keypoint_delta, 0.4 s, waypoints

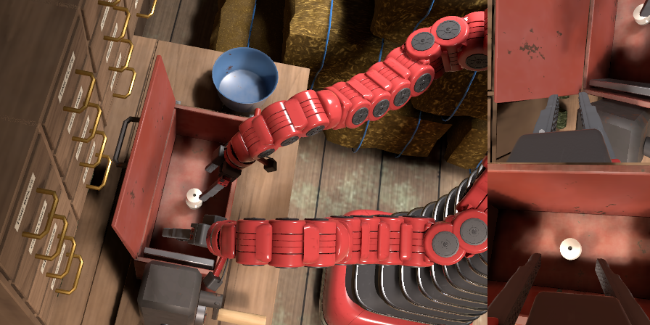R 43 1506 666, -43 90 -6, 16 14 98, 70. L -24 1330 472, -60 74 30, 78 62 4, 25. Camera 1666, 8 90 43, 100 -9 0

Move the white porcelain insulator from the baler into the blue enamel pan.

R500506500 L499507500
